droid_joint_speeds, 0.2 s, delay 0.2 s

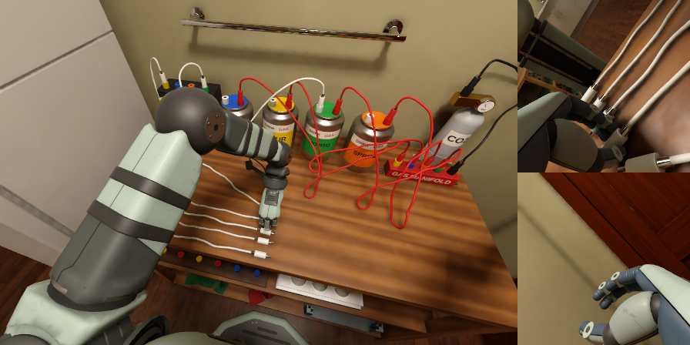R joints 144 22 -23 116 51 72 135, 496 -559 299, 98 -14 15, -16 -98 9, 26, tips 12 20 104, 20 59 105, 5 58 105, -8 34 55. L joints 119 -9 17 83 -9 -71 -155, 421 59 15, 0 -6 -100, 100 -1 0, 13, tips 13 -25 104, 20 -50 106, 5 -51 104, -8 -34 56. Torso joints 595. Base. Head 13 50. Camera 129 16 584, 62 15 -77, 23 -97 0

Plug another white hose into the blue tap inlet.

[0.00, 0.00, 0.00, 0.00, 0.00, 0.00, 0.00, 0.68, 0.000, 0.000, 0.000, 0.000, 0.000, 0.000, 0.000, 0.000, 0.000, 0.000, 0.000, 0.000, 0.03, 0.01, 0.00, 0.03, 0.00, 0.00, 0.00, 1.00, 0.002, -0.021, -0.008, -0.001, 0.019, -0.006, -0.002, 0.012, -0.003, 0.000, 0.000, -0.006, 0.001, 0.000, 0.000, 0.00, 0.00, 0.00]
